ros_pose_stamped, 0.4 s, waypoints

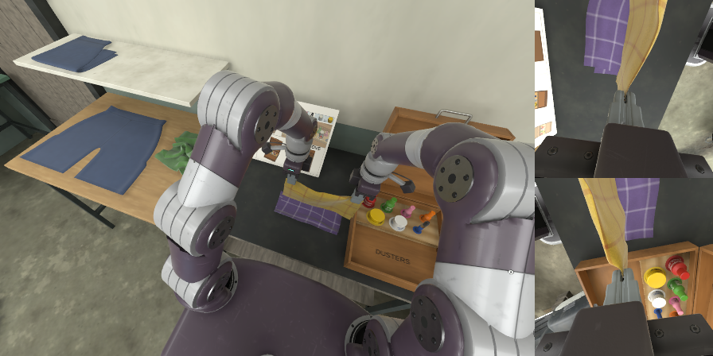R 432 -110 218, 0 1 -100, 100 0 0, 3. L 431 98 218, 0 1 -100, -100 0 0, 2. Base. Head 21 54. Camera 11 26 796, 55 21 -81, 36 -93 0
right_pose: {position: {x: 0.4323, y: -0.1102, z: 0.2183}, orientation: {x: -0.706, y: -0.708, z: -0.003, w: 0.003}}
right_gripper: {position: 0.0027}
left_pose: {position: {x: 0.4308, y: 0.0979, z: 0.2179}, orientation: {x: -0.706, y: 0.708, z: 0.005, w: 0.002}}
left_gripper: {position: 0.0023}
base: {forward: 0.0000, left: 0.0000, turn_left: 0.000}
head: {pan: 0.363, tilt: 0.936}

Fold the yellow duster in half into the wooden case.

right_pose: {position: {x: 0.4324, y: -0.2106, z: 0.2190}, orientation: {x: -0.706, y: -0.708, z: 0.002, w: 0.000}}
right_gripper: {position: 0.0046}
left_pose: {position: {x: 0.4322, y: -0.0030, z: 0.2195}, orientation: {x: -0.706, y: 0.708, z: -0.006, w: 0.003}}
left_gripper: {position: 0.0008}
